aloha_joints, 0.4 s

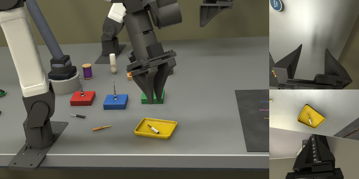R joints 23 -5 117 58 115 69, 329 -226 941, 32 -32 -89, 75 66 3, 17. L joints 0 27 71 84 87 -2, 398 295 971, -4 -5 -100, 2 100 -5, 75. Camera 517 -1046 1362, -25 87 -42, 97 23 -9
[-0.006, 0.473, 1.246, 1.464, 1.522, -0.029, 1.00, 0.393, -0.094, 2.035, 1.008, 2.008, 1.210, 0.23]

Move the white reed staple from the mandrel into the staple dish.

[-0.006, 0.473, 1.246, 1.464, 1.522, -0.029, 1.00, 0.340, -0.094, 1.944, 1.096, 1.925, 1.167, 0.23]
